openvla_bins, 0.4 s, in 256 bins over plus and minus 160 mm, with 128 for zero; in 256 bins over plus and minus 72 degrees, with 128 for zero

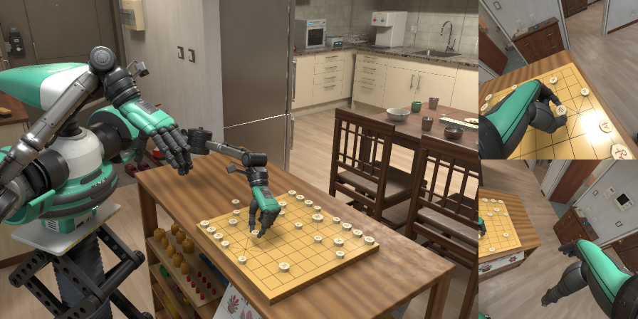R -158 4 809, 2 92 40, 93 13 -35, 96, tips 15 -12 123, 21 106 124, 4 106 125, -13 107 122, -28 104 102. L 53 218 1187, -24 95 21, -59 -31 74, 10, tips 16 -28 124, 15 -62 125, 7 -45 63, -10 -43 56, -22 -42 51. Base. Camera 751, -2 -92 -40

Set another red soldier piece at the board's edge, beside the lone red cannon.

128 128 128 128 128 128 255 128 128 128 128 128 128 128 128 128 128 128 128 128 128 128 191 154 75 126 90 112 0 128 128 128 128 128 128 128 128 128 128 128 128 128 128 128 128 128 128
